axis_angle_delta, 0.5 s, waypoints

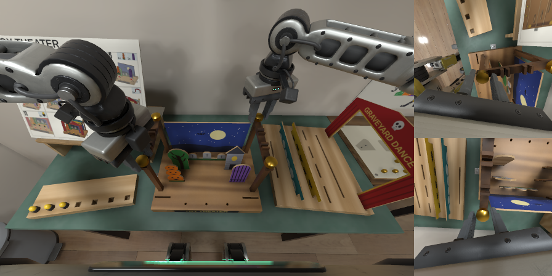R 438 -150 219, 0 0 -100, -28 96 0, 34. L 293 152 221, 0 0 -100, 93 -38 0, 34. Base. Head 0 52. Camera 115 0 530, 61 0 -79, 0 -100 0

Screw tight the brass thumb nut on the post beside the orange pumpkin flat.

right position: 0.0 0.0 0.0; rotation: 0.00 0.00 -1.00 16.6; gripper: 1.7
left position: 0.0 -0.1 -0.1; rotation: 0.00 0.00 -1.00 17.1; gripper: 1.7
base: 0.0 0.0 0.0
head: 0.0 -0.1
